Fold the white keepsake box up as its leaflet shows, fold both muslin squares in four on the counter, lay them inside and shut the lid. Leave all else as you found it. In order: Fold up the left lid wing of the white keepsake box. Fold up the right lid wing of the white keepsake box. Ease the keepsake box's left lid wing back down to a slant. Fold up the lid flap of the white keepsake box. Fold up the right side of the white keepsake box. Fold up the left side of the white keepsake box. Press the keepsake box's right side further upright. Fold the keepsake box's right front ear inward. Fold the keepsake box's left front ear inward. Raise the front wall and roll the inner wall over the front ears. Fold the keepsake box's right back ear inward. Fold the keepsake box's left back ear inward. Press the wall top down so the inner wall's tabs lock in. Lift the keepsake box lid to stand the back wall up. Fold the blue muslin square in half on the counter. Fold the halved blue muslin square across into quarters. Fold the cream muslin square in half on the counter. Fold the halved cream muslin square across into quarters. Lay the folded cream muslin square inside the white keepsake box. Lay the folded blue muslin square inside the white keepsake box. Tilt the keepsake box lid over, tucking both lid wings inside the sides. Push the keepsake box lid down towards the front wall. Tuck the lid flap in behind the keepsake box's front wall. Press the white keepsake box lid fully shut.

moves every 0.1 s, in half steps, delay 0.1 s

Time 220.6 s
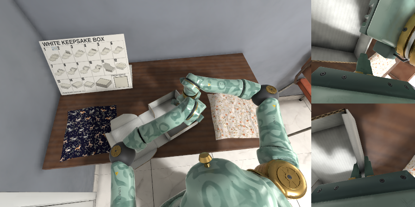C560 R537687354500600500585500553009e608635338 L547674336533589533565454561000e469643282

L499500502
hold
hold
hold
hold
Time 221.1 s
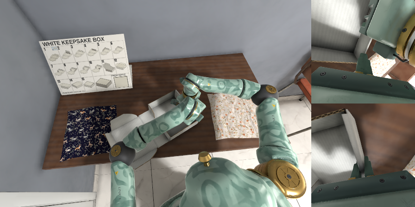C560 R537687354500600500585500553009e608635338 L546673337533589533565454561000e469643282

hold
L503504499
L502510501
L504514502
L504516502
L504518502
L504520502
hold
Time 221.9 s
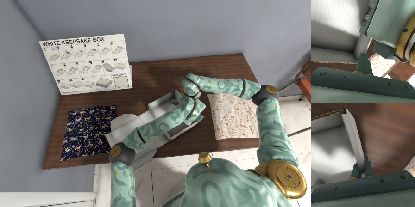C560 R537687354499600500585501553009e608635338 L547674337534588533564453560000e469643282

hold
hold
hold
hold
L504522502
hold
hold
R500500500500500500508
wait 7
L504526502
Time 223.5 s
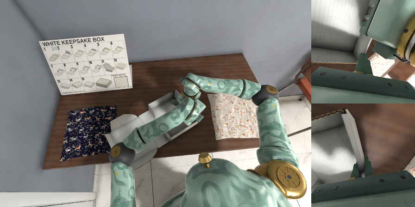C560 R537687354499600500585501553009e608635338 L547674337534588533564452560000e469644282

L504528502
hold
L504530502
hold
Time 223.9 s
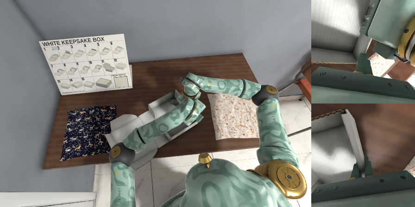C560 R537687354499600500585501553009e608635338 L547674337534588534564452560000e468644282

hold
hold
L504530502
hold
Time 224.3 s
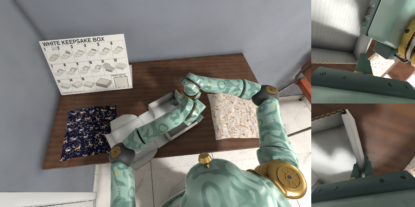C560 R537687354499600500584501554009e608635338 L547674337534588534564452560000e468644282

R502500501501502498508
L504530502
hold
hold
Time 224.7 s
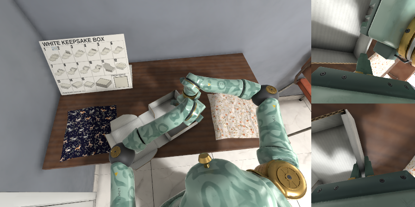C560 R537687354499600500585501553009e608635338 L547674337534588534564452560000e468644282

L504530502
hold
hold
L505530503
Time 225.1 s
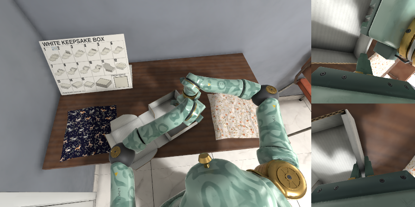C560 R537687354499600500585501553009e608635338 L547674337534588534564452560000e468644282

hold
L505532503
L504534502
hold
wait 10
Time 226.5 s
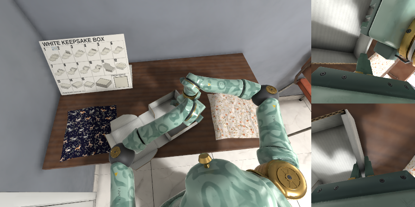C560 R537687354499600500585501553009e608635338 L547674337535587534564451560000e468644282

hold
L504536502
hold
L504534502
hold
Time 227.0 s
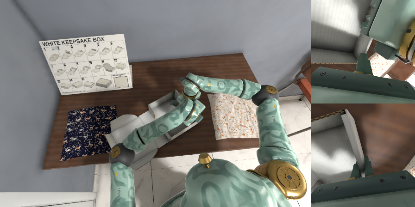C560 R537687354499600500585501553009e608635338 L547674337535587534564451560000e468645282

hold
hold
R500502500 L505536503
hold
R500504500 L504538502
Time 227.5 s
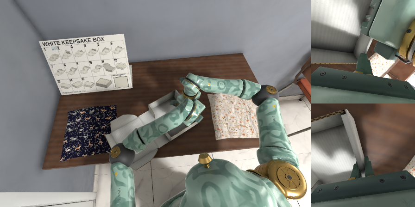C560 R537687354499600500585501553010e608635338 L547674337535587534564451560000e468644282

hold
hold
R500506500 L505540503
hold
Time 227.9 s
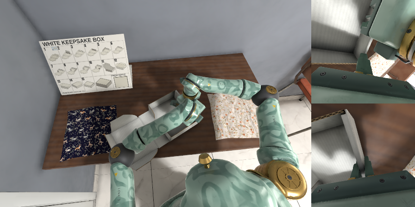C560 R537687354499600500585500553010e608635338 L547674337535587534564451560000e468645282

R500508500
hold
hold
hold
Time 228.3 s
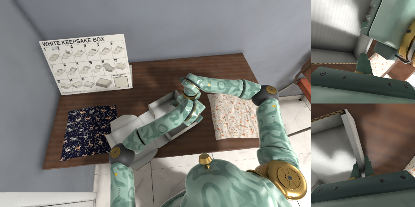C560 R537687354499600500585501553010e608635338 L547674337535587534564451560000e468645281

hold
hold
hold
hold
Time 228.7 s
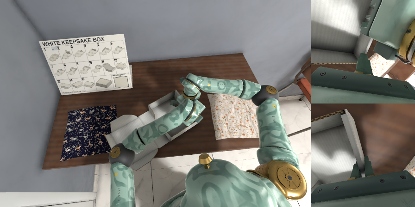C560 R537687354499600500585501553010e608635338 L547674337535587534564451560000e468645282

hold
hold
hold
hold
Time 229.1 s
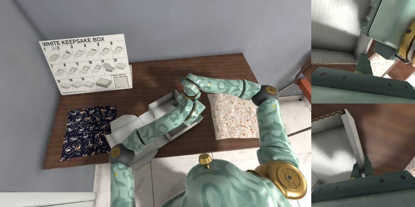C560 R537687353499600500585501553010e608635338 L547674337535587534564451560000e468645282

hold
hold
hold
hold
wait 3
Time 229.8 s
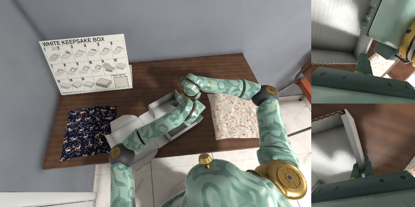C560 R537687353499600500585501553010e608635338 L547674337535587534564451560000e468645282

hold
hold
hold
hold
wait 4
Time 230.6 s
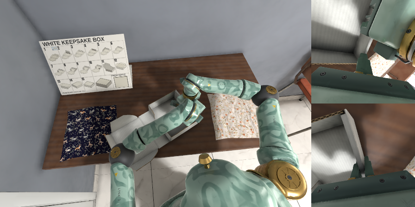C560 R537687353499600500585501553010e608635338 L547675337535587534564451560000e468645282

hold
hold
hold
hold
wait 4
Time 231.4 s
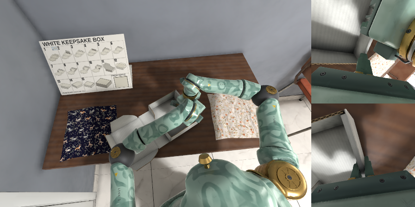C560 R537687353499600500585501553010e608635338 L547675337535587534564451560000e468645282

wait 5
R501506503
hold
hold
L504534502
L504528502
L504524502
L502518501
L502514501
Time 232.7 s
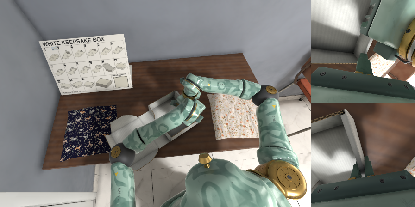C560 R537687353499600500585501553010e608635338 L547675337534588534564452560000e468644282

L502508501
L500500500
L496494498
L495486497
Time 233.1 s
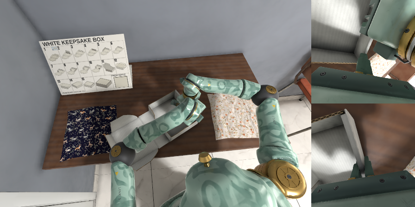C560 R537687354499600500585501553009e608635338 L547674337533589533565454561000e469643282

L493482496
hold
hold
hold
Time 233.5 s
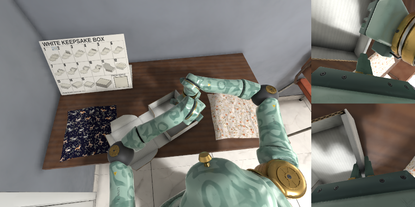C560 R537687354499600500585501553009e608635338 L546672336533589533565454561000e468641282

hold
R500502500500500500510 L501500498
R500500500500500500507
L500500500
hold
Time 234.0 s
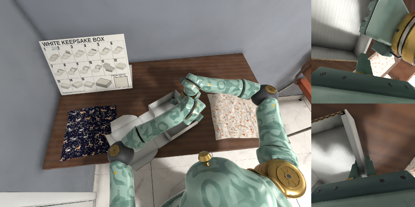C560 R537687354499600500585501553016e608635338 L546672336533589533565454561000e468641282

hold
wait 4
R502498496
hold
hold
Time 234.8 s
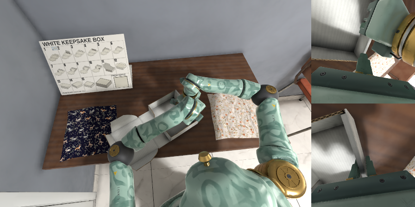C560 R537687353499600500585500553016e608635338 L546672336533589533565454561000e468641282

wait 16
R501500498500500500494
hold
R500500500500500500497
hold
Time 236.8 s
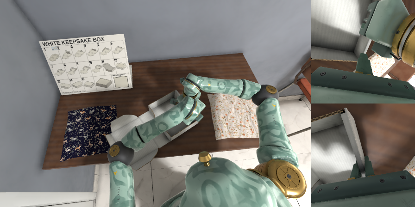C560 R537687353499600500585501553011e608635338 L546672336533589533565454561000e468641282

hold
R501498498
R501498498500502500497
hold
hold
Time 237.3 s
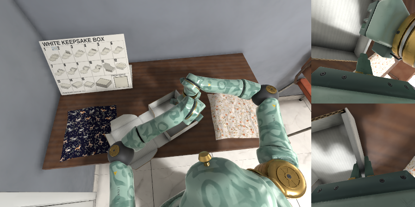C560 R537687353499600500585501553009e608635338 L546672336533589533565454561000e468642282

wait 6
R500502500
hold
R501504498
hold
hold
L492494498500502500500
L482488500500506500500
L469482500499508497500
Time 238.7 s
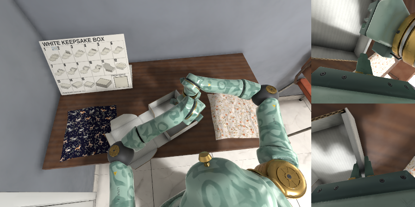C560 R537687354499600500585501553009e608635338 L545671336533589532565454560000e467641282

L462482501499510497500
L457482501499510497500
L456486503499510497500
L455492505501508498500
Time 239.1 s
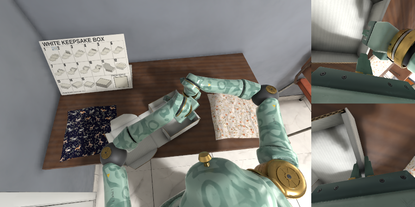C560 R537687354499600500585501553009e608635338 L537668336537588530568453556000e461640280

L455498509500506500500
L454500511500506500500
L454500511501506498500
L453500510501506498500
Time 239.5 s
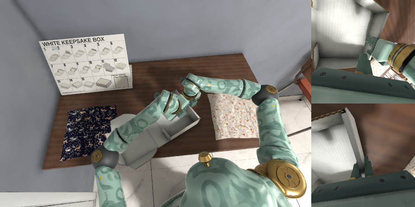C560 R537687354499600500585501553009e608635338 L528667338539588528571452552000e454640278

L454500511501506498500
L454500511501508498500
L455500509
L463500506502506501500
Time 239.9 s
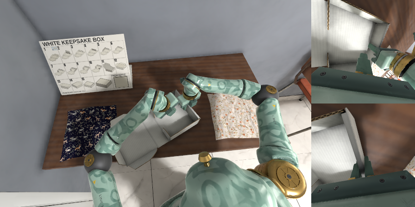C560 R537687354499600500585501553009e608635338 L518667341542587527572450548000e448641275

L473500505
L487500505500502500500
hold
L501498498
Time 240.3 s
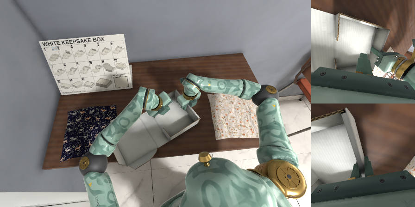C560 R537687353499600500585501553009e608635338 L512667342542587526574450546000e445641273

hold
L499498497
L491496487
L480492472501500498500
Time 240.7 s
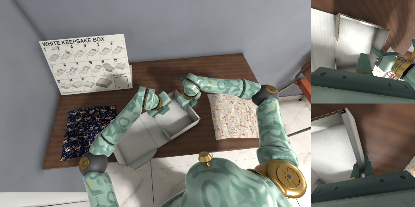C560 R537687353499600500585501553009e608635338 L512667342542587526574450546000e445641273

L468490457
L458486446501500498500
L452484438501500498500
L453486437501500498500
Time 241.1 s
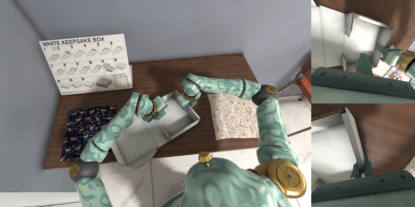C560 R537687353499600500585501553009e608635338 L506665334543586527573449546000e436642267

L453488437499500497500
L452490438499502497500e452516447
L450494439501502498500e455516442
L450500439501500498500
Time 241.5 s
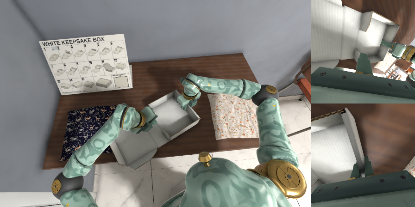C560 R537687353499600500585501553009e608635338 L495662320545585528572447545000e425644256

L450500439499500497500
L450504439499502497500
L448504439
L450504439501500498500
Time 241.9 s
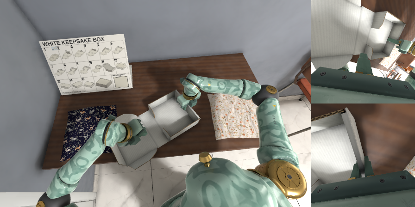C560 R537687353499600500585501553009e608635338 L485663308546584529571445544000e416647242

L449506441
L449506441499500497500
L447506440
L446508442499502497500
